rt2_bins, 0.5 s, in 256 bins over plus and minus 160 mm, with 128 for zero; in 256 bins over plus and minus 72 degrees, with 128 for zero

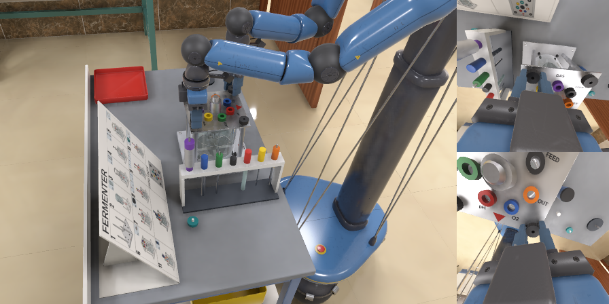R 472 -73 199, 1 0 -100, 52 -85 0, 27. L 612 57 203, 0 1 -100, -9 -100 -1, 27. Base. Camera 778 895 959, -21 -66 -72, -97 24 7

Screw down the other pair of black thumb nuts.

0 128 127 128 128 129 22 254 128 128 128 128 128 22 254 128 128 128
